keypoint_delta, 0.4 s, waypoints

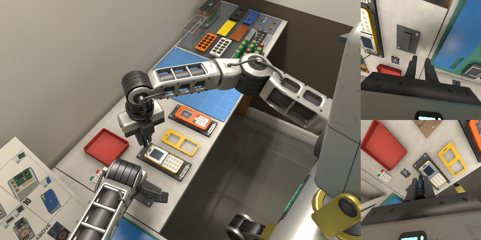R -84 648 429, 0 100 0, 87 0 49, 16. L -118 698 274, -10 98 18, -47 11 -88, 20. Base. Camera 759, 2 79 61, 100 -3 0

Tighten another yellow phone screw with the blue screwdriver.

R500500498527500497468500502 L500500500 B500500500
